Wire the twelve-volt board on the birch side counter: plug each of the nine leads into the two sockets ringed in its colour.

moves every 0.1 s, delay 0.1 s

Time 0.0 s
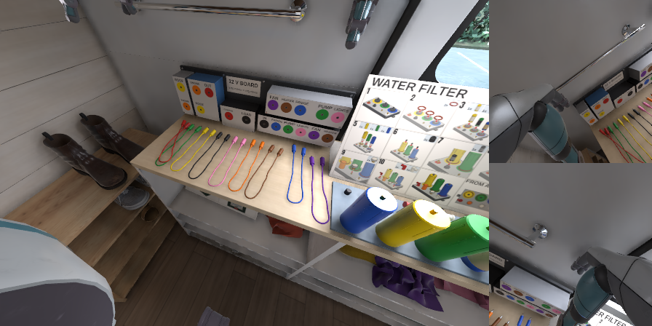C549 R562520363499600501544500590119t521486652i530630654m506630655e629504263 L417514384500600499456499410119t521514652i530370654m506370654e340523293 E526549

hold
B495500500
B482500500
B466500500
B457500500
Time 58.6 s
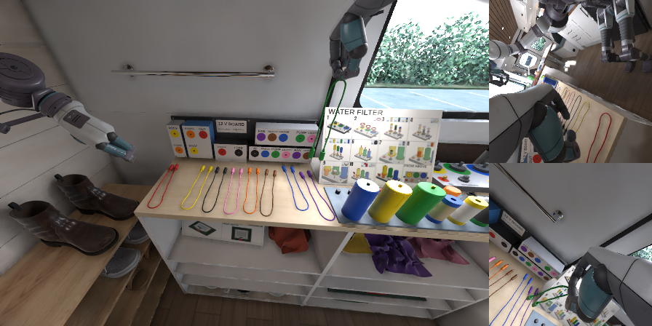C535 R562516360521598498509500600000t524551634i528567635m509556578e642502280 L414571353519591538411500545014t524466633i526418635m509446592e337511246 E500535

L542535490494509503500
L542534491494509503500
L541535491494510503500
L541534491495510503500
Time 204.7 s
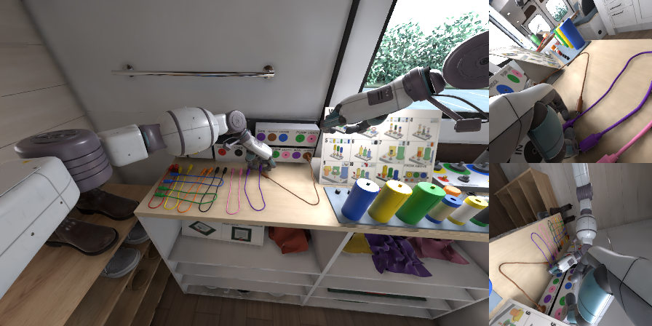C535 R571550361506576564400500509014t524534633i526582635m509554593e667527245 L519615396504599517402501519006t524461633i526422634m509446593e409550322 E500535

Lt500498500i500504501
Lt500497500i500504501
Lt500496500i501504500
Lt500500499i500501500
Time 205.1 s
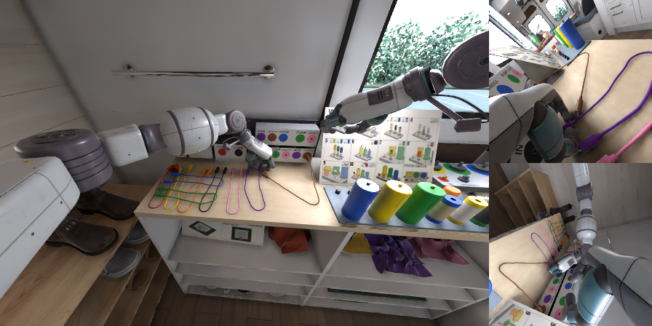C535 R571550361506576564400500509014t524534633i526582635m509554593e667527245 L519615396504599517402501519002t524459633i527427635m509446593e409550322 E500535

Lt500498499i500502499m500500499
Lt501497498i501504498m500501496
Lt501495498
Lt501495498i501505499m500500496
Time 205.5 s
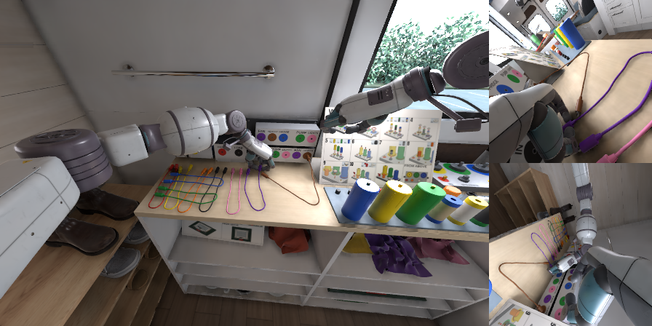C535 R571550361506576564400500509014t524534633i526582635m509554593e667527245 L519615396504599517402501519001t524459633i527428634m509446590e409550322 E500535

Lm500500496
Lm500500496
Lt500495498m500500496
L499503500504500500500m500500496
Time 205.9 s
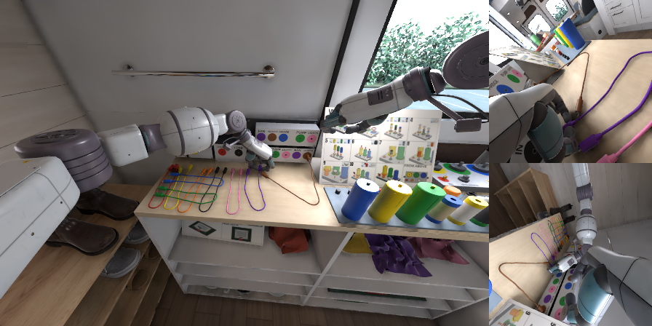C535 R571550361506576564400500509014t524534633i526582635m509554593e667527245 L519615396504599517402501518000t524458633i527429635m509446585e409550322 E500535

L499503500511500498500e484496495
L498503499516500497500t501494498m500500497
L498503499518500497500
L499503500519500497500m500499498
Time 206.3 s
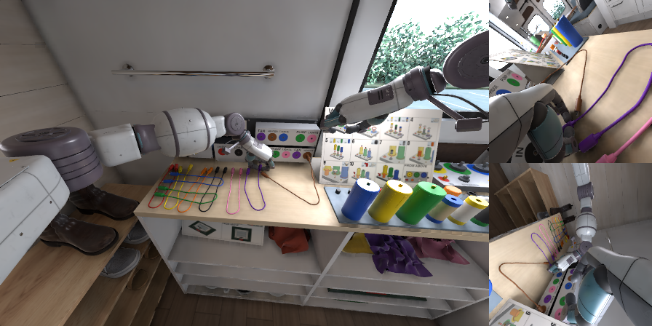C535 R571550361506576564400500509014t524534633i526582635m509554593e667527245 L519615396506596528402501518000t524458633i527429635m509446582e404548321 E500535

L499503500519500497500
L499504499519500497500
L499504499519500497500m500499499e482497491
L499504499519500496500e483499491
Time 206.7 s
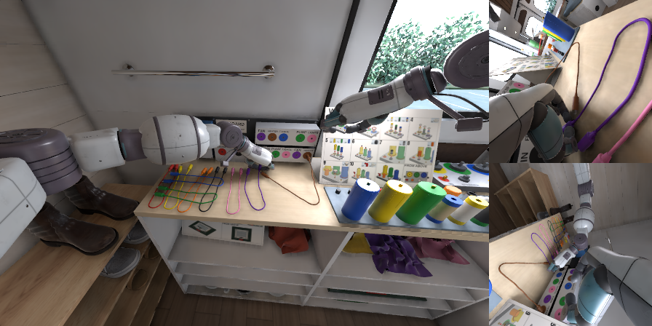C535 R571550361506576564400500509014t524534633i526582635m509554593e667526245 L519614397510583554402500518001t524458633i527429635m509445580e394547316 E500535

L500504499519501496500
L500504499515501497500
hold
hold
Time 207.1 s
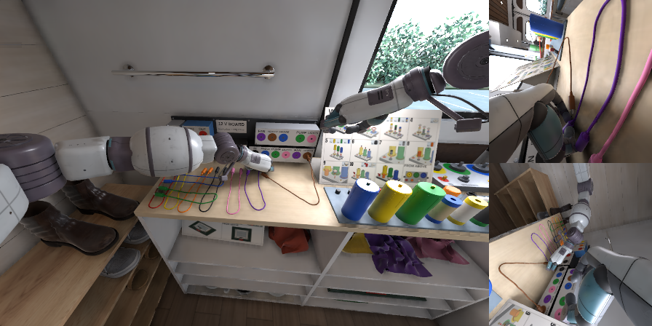C535 R571550361506576564400500509014t524534633i526582635m509554593e667527245 L519614398513569571402500518001t524458633i527429635m509444579e390550314 E500535

hold
L500498500t502490496i501509496m500500501
L502492500t503484492i502514492
L509487500497500497500t503482491i503517490e504490503
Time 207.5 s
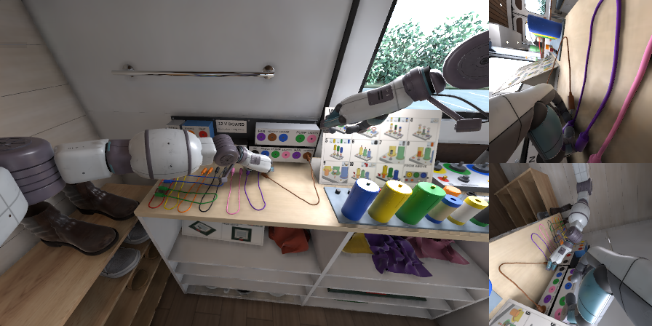C535 R571550361506576564400500509014t524534633i526582635m509554593e667527245 L519613398513569571402500518001t524458633i527429635m509444579e389549313 E500535

L518485498494500495500t503485493i503514492m500500499e511488507
L528486498490500492500t502490496i502510495m500499498
L535490497487500490500t502492497i499508496
L537492498486500488500t502492497m500500499
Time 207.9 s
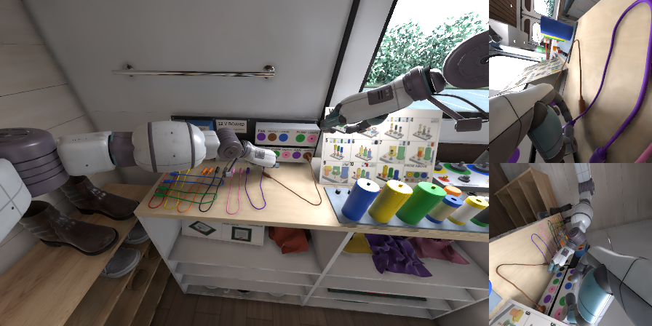C535 R571550361506576564400500509014t524534633i526582635m509554593e667526245 L528608397519574564402510518000t524457633i528429635m509444578e396547317 E500535

L538493498486500487500
L537493498486499487500i502509495
L537492498487499487500e522524506
L536493498488500487500e523527505
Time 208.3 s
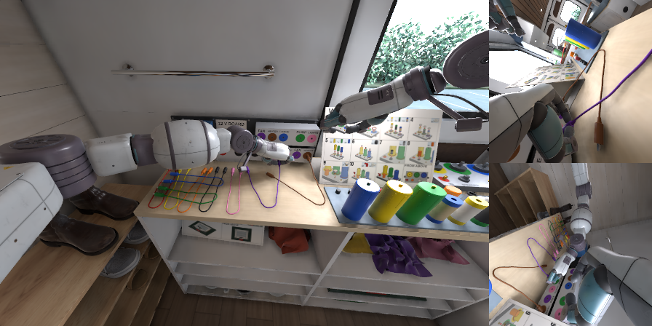C535 R571550361506576564400500509014t524534633i526582635m509554593e667526244 L544605395532582548405530513001t524457633i527429636m509444578e405555320 E500535

L533495498489500487500t502491496m500500501e521528503
L525496498492499489500
L518497499495499492500t502492497
L512498499497500495500
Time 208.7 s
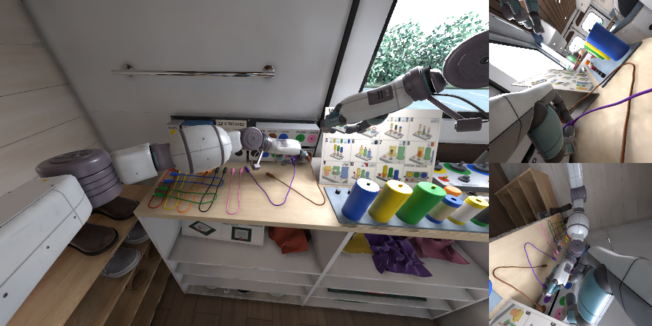C535 R571550361506576564400500509014t524534633i526582635m509554593e667526244 L556603393544582537411545507000t524457633i527429636m509444578e411562321 E500535

L509499499497500496500
L505499499
hold
L500500500
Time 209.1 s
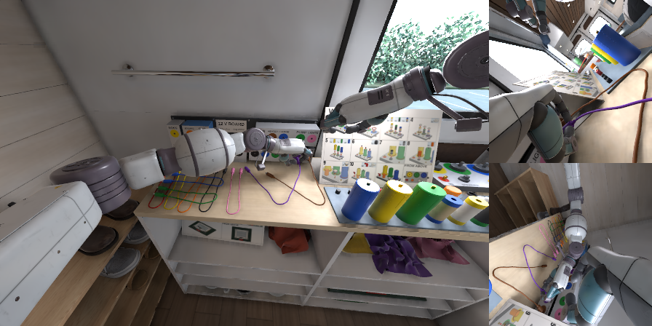C535 R571550361506576564400500509014t524534633i526582635m509554593e667526244 L560602393548581534413550505001t524457633i527429636m509444579e414567321 E500535

hold
hold
L501500505501499500500
L501500509502498500500
L501500511502498500500
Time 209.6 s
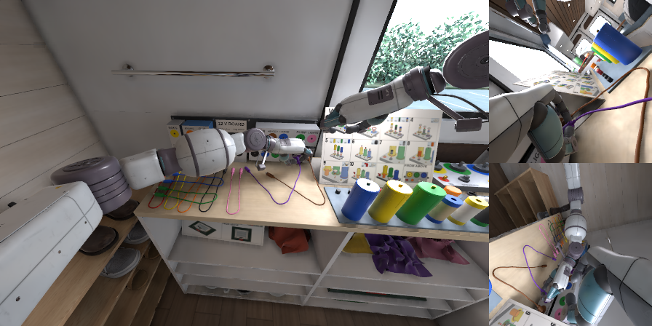C535 R571550361506576564400500509014t524534633i526582635m509554593e667526245 L560602394548580535413550504001t524457633i527429636m509444579e414567321 E500535

L501501509
L501500508
L501500506
L500500504
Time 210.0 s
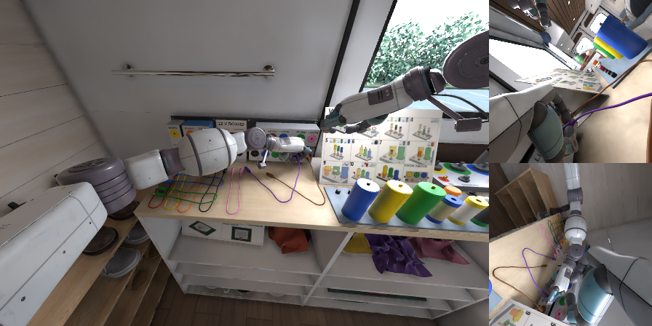C535 R571550361506576564400500509014t524534633i526582635m509554593e667526244 L560602398548580537413550504001t524457633i527429636m509444579e416568321 E500535

hold
hold
Lt502490496i501510495
Lt503488495i502512494
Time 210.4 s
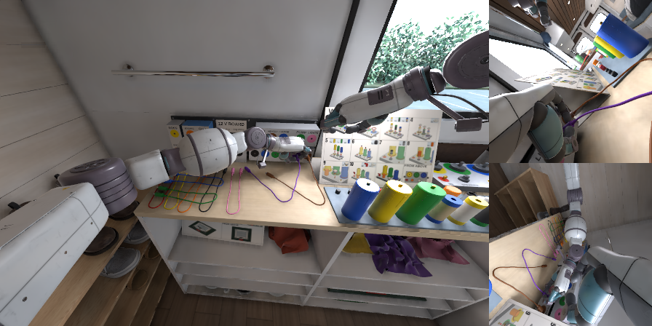C535 R571550361506576564400500509014t524534633i526582635m509554593e667526245 L560602398548580537413550504001t525457633i527429635m509444579e417568322 E500535

Lt503486493i503513492
Lt503484492i503515491
Lt502485493i502514492
Lt501490495i501510494m500500499
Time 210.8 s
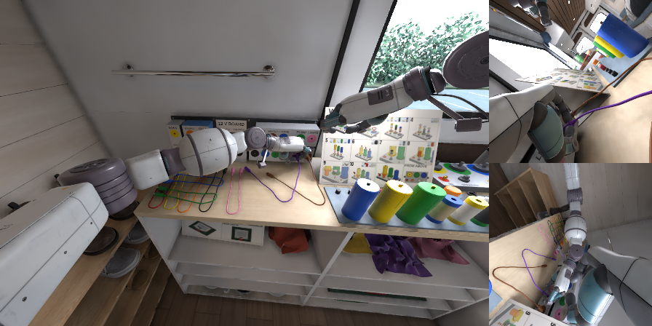C535 R571550361506576564400500509014t524534633i526582635m509554593e667526245 L560602398548580537413550504000t525457633i527429635m509444579e417568322 E500535

L500500501t501492497i502508496
L500500503
L500500504t501491496i502509495
Lt501489495i502511494
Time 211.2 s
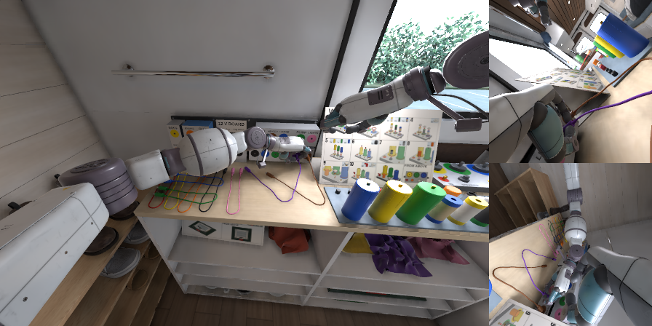C535 R571550361506576564400500509014t524534633i526582635m509554593e667526245 L560602399548580537413550504001t526458633i528429635m509444578e417568322 E500535

Lt501487494i502512493m500500501
Lt501485493i502514492
L500500502t501483492i502515491
Lt501482491i503517490
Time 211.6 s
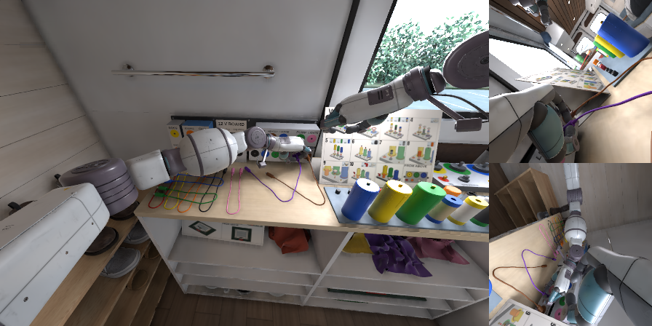C535 R571550361506576564400500509014t524534633i526582635m509554593e667527245 L561602399548580537413550504000t526457633i528429635m509444579e417569322 E500535

Li503517490
hold
hold
L499500504t501479489i504520488
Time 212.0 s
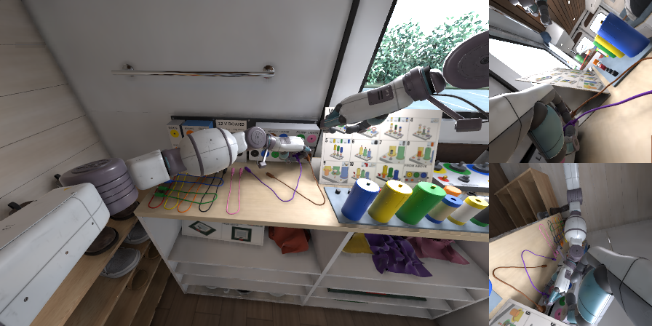C535 R571550361506576564400500509014t524534633i526582635m509554593e667526245 L561602399548580537413550504000t527457633i527429635m509444579e417569322 E500535

L499500505t502473484i505525483
L499500507t502472483i505526482
L499500508t502471483i506526481
L499500508
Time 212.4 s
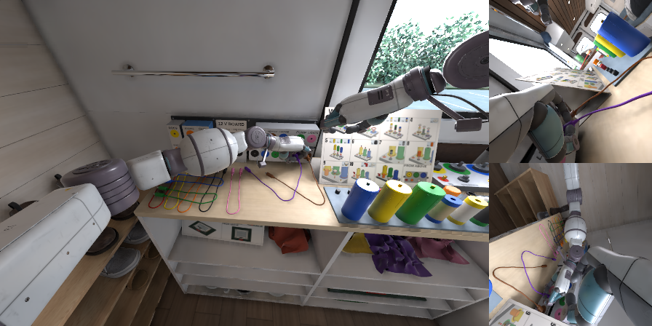C535 R571550361506576564400500509014t524534633i526582635m509554593e667527245 L560602400548580537413550504000t527456633i528429635m509444579e418569322 E500535

L499501506
L499500506
Le502498501
L499500504500500500500
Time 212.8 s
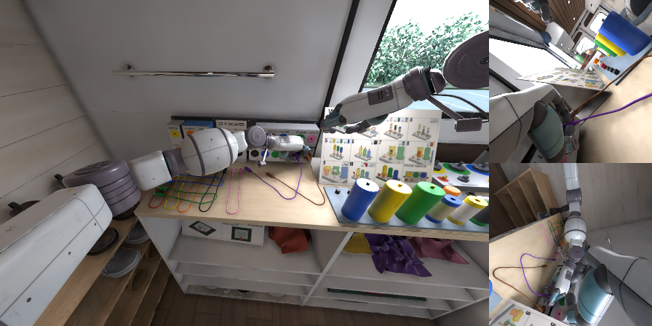C535 R571550361506576564400500509014t524534633i526582635m509554593e667527245 L561602401548580537413550504000t526456633i527430635m509444579e418570322 E500535

L499500503
hold
hold
hold
L499500503t501485493i503515492
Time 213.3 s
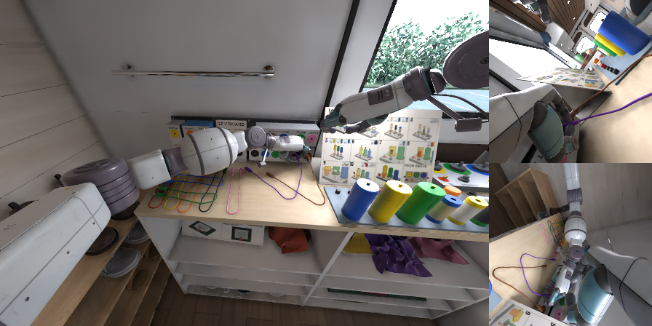C535 R571550361506576564400500509014t524534633i526582635m509554593e667527245 L561602401548579538413550504000t526456633i527429635m509444579e418569322 E500535

L498499502t499500500i500501500
L495494500t500501500i500499500
L492488498
L489481495t500500499i500499499
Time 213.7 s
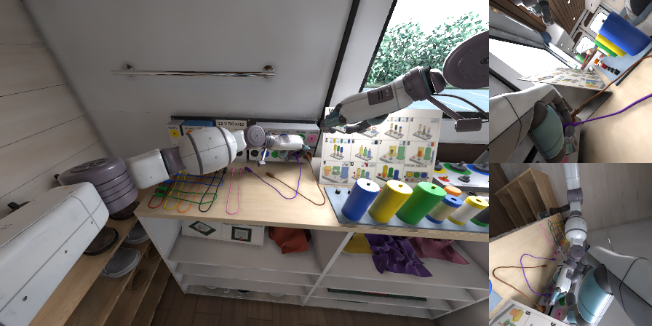C535 R571550361506576564400500509014t524534633i526582635m509554593e667526244 L559601400548579538413550504001t526458634i527428636m509444579e417568322 E500535

L488479493t500501500e485484499
L490483494t500505500i499495500m500500501
L494489496t500509500i499491500m500501506
L498496498t499508500i499491500m500502509
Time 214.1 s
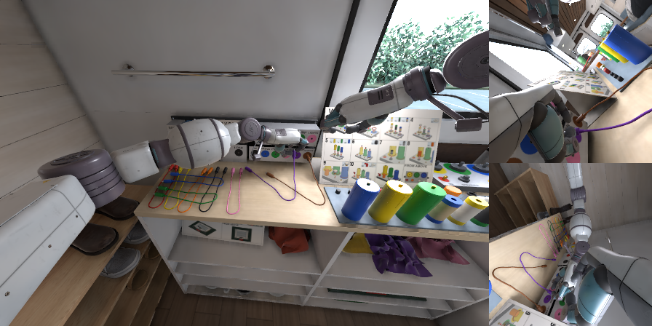C535 R571550361506576564400500509014t524534633i526582635m509554593e667527245 L555593398548580537413550504008t526462633i526423635m509444581e411562321 E500535

L499498500t498504500m500502509
Lm500500507
Lm500499505
hold
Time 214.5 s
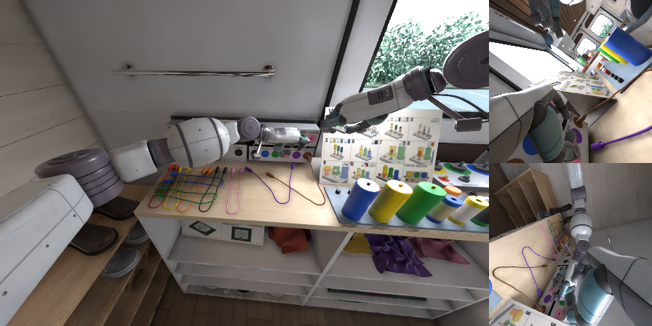C535 R571550361506576564400500509014t524534633i526582635m509554593e667526244 L555592398548580537413550504014t524466633i526418635m509446591e411562321 E500535

Lm500500502
L500501500
L501503499500501503500
L501505499501501506500
L502508499502503511500
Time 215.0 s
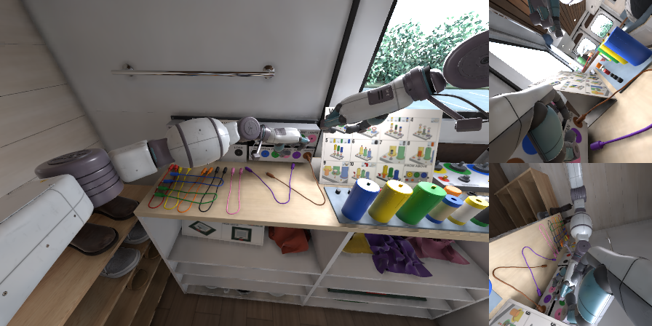C535 R571550361506576564400500509014t524534633i526582635m509554593e667526244 L555593398547580537413549504014t524466633i526418635m509446593e411561321 E500535

L502513499503504515500
L503516498504504517500e516470508
L502516498505504518500e518468508
L502515497506505518500e519470507
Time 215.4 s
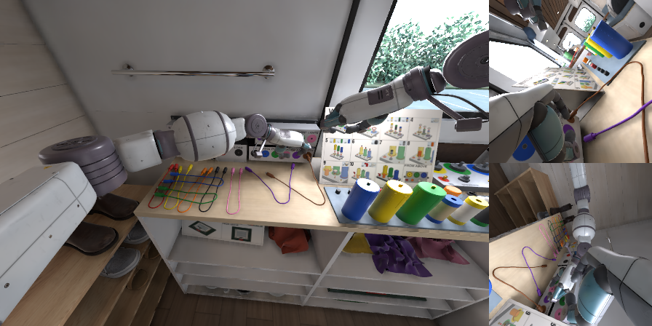C535 R571550361506576564400500509014t524534633i526582635m509554593e667526244 L555599397531587539405529511014t524466633i526418635m509446593e418550325 E500535

L502516497506505518500e520476506
L502513498505503514500e518481505
L501510498504502511500
L500506499503502507500
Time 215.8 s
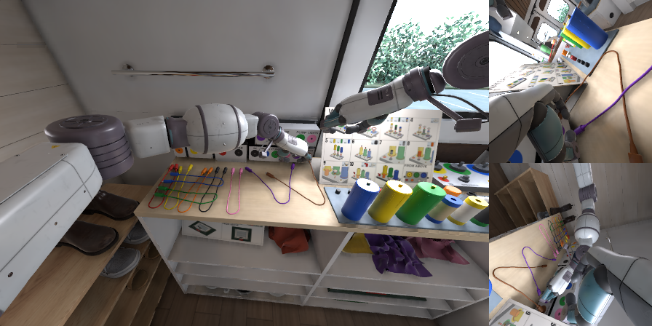C535 R571550361506576564400500509014t524534633i526582635m509554593e667526245 L555605397516588545402508518014t524466633i526418635m509446593e423543326 E500535

L500504499502502505500
L500502500
hold
hold
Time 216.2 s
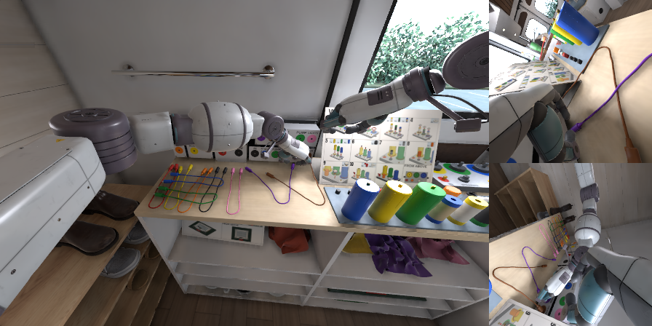C535 R571550361506576564400500509014t524534633i526582635m509554593e667527245 L554607396510588547402500521014t524466633i526418635m509446593e426541327 E500535

L501508501
L502515503500500501500
L502519505496500502500
L502514506492500502500
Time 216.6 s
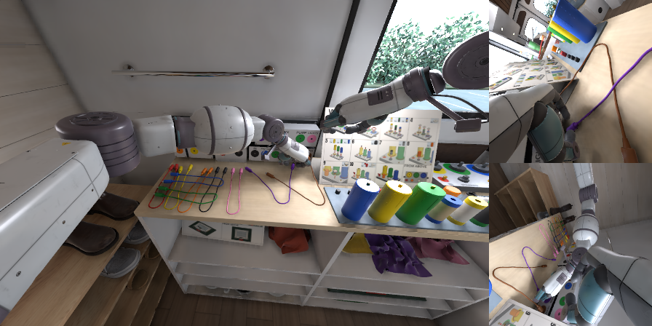C535 R571550361506576564400500509014t524534633i526582635m509554593e667527245 L555611397509588547402499521014t524466633i526418635m509446593e427543327 E500535

L501513506489500502500
L501511505489500502500e518508502
L501509504492500502500e516504502
L500507503495500502500
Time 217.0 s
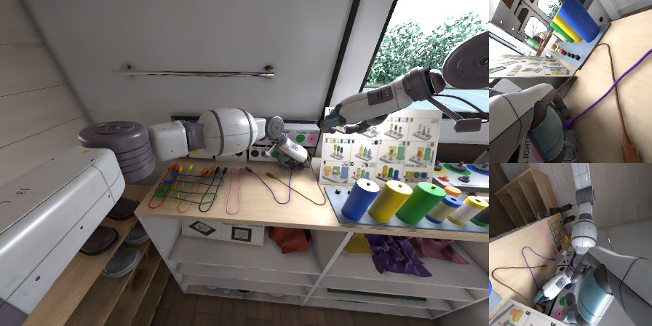C535 R571550361506576564400500509014t524534633i526582635m509554593e667526245 L555615399507594533402500521014t524466633i526418634m509446593e433548328 E500535

hold
L499506501499499501500t501499500i500500502
Lt500495500i500503501
hold
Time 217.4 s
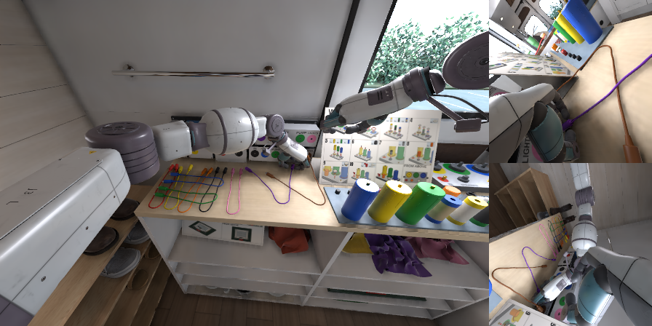C535 R571550361506576564400500509014t524534633i526582635m509554593e667527245 L556615399507595530402500521012t524465633i526419634m509446593e436548328 E500535

Li500503501
Li500503501
hold
Lt500499501i500503502
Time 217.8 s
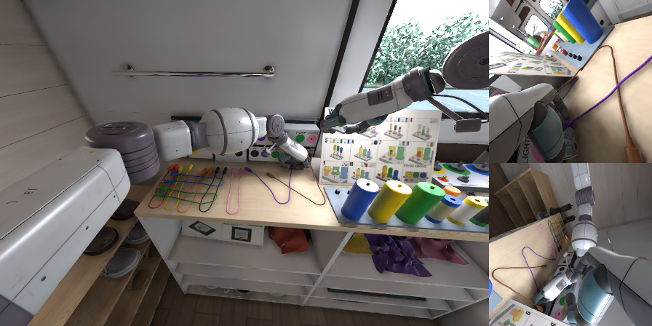C535 R571550361506576564400500509014t524534633i526582635m509554593e667527245 L556615399506595530402500521007t524461633i526422634m509446593e436548328 E500535

Lt500498501i500503502
Lt500497500
L498507502t500496500i500504501
hold
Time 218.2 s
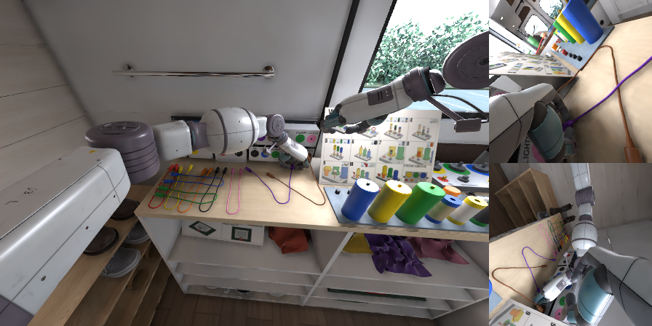C535 R571550361506576564400500509014t524534633i526582635m509554593e667527245 L556615399506595530402500521004t524459633i527424634m509446593e436548328 E500535

Lt500497500i500504501
Lt501501500i500499501
Lt501499499i500501500m500500498
Lt501497498i500503499m500501496
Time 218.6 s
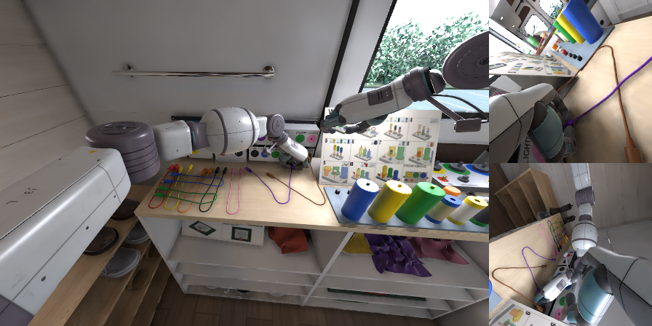C535 R571550361506576564400500509014t524534633i526582635m509554593e667527245 L556615399506595530402500521002t524457633i527425634m509446593e436548328 E500535

hold
Lt501496499i501504500m500500496
Lm500500496
Lt500497499m500500496
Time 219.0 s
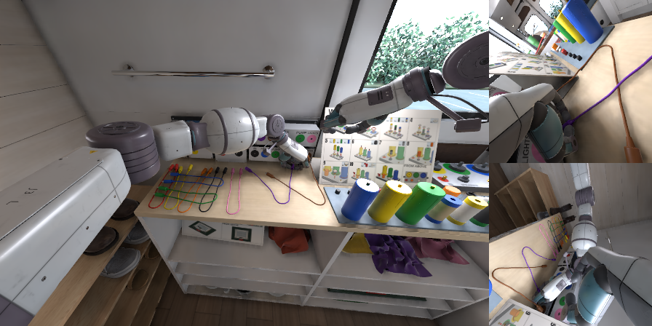C535 R571550361506576564400500509014t524534633i526582635m509554593e667527245 L556615399506595530402500521000t524456632i527425634m509446587e436548328 E500535

Lm500500496
Lm500500496
L498506501502500501500m500500496
L498506501507500500500
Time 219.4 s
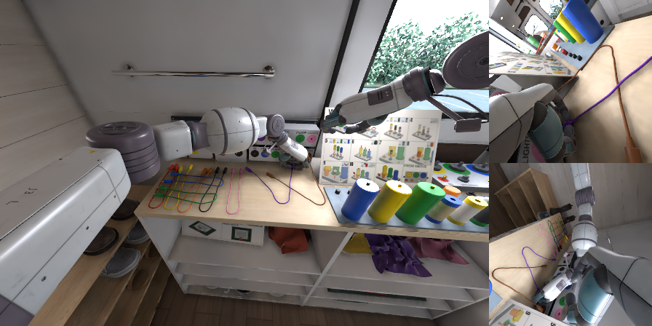C535 R571550361506576564400500509014t524534633i526582635m509554593e667527245 L556615399506595531402500521000t524456632i527425634m509446582e436548328 E500535

L497506501514500498500i500504500m500499497
L497505501518500497500
L497505500518500496500
L498505500518500497500e483488498
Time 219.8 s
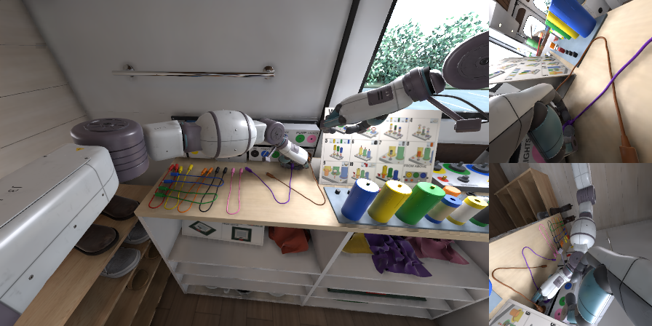C535 R571550361506576564400500509014t524534633i526582635m509554593e667527245 L556615400510586550402499520000t524456633i527426633m509445579e429546328 E500535

L498505500518500497500e486487498
L499505500518501497500e488495498
L499505500517501496500e486510497
L500505499511501497500
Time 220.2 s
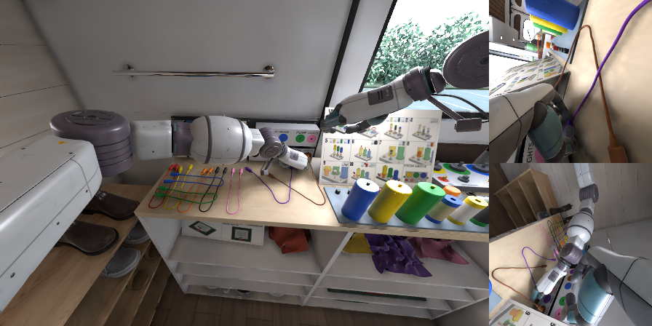C535 R571550361506576564400500509014t524534633i526582635m509554593e667527245 L556614400514571569402499520001t524457633i527427634m509445579e423543327 E500535

L500504500
Lt501495498i501504499m500499499
hold
hold
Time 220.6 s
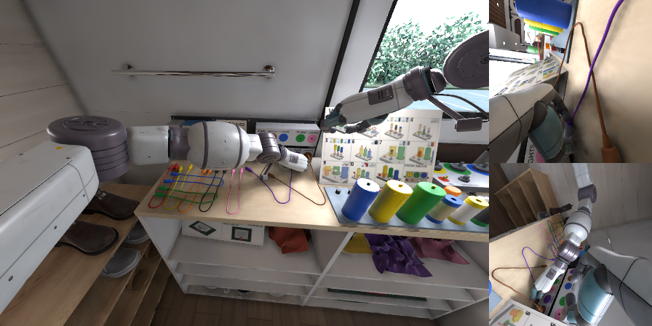C535 R571550361506576564400500509014t524534633i526582635m509554593e667527245 L556614400515568571402500521001t524457633i527427634m509445579e422545326 E500535

hold
L499499500t501491496i501508497m500500502
L499493498t502485493i502513494
L500487497497500498500t503483491i503515492m500500501
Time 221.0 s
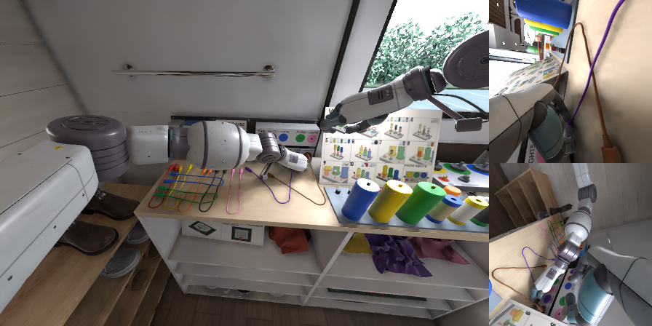C535 R571550361506576564400500509014t524534633i526582635m509554593e667526245 L555614400515569571402499521001t524457633i527427634m509444579e422544326 E500535

L501484496493500495500t502486493i502513494m500500499
L501486496490499492500t502490496i502509496m500500498
L502490495487499490500t501493497i500506497
L503492496486499488500i501506497
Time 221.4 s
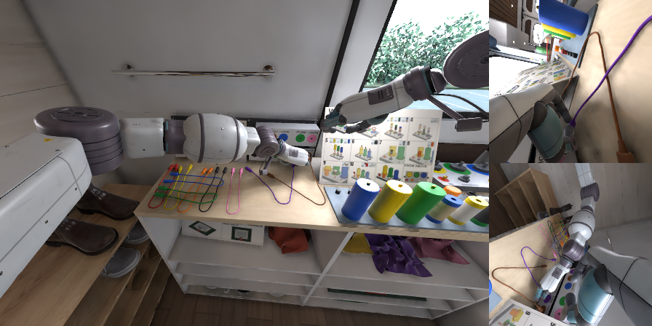C535 R571550361506576564400500509014t524534633i526582635m509554593e667526245 L556608398520574564402509519000t524455633i527428635m509444578e420540326 E500535

L503492497486500487500t501492496i501507496
L503494496486500487500t502490495i502509495
L502494495486500487500t502489494i502511494
L502494495487499487500t502487493i502512493m500500501
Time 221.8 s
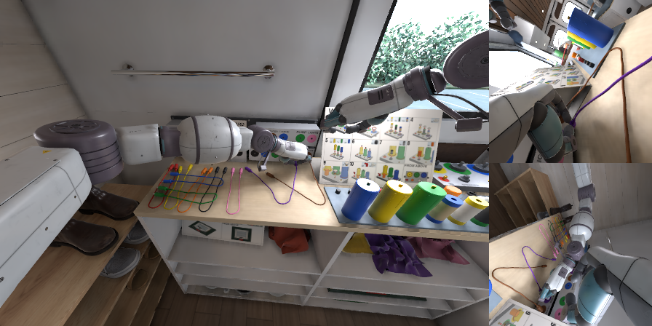C535 R571550361506576564400500509014t524534633i526582635m509554593e667526244 L558605395535582546406532514000t524455633i527428635m509444578e416550324 E500535

L502495496489499487500t503485492i503514492
L502496497492500489500t503483491i503516491e495529494
L501497498494500492500e497522495
L500497499496500494500t503484492
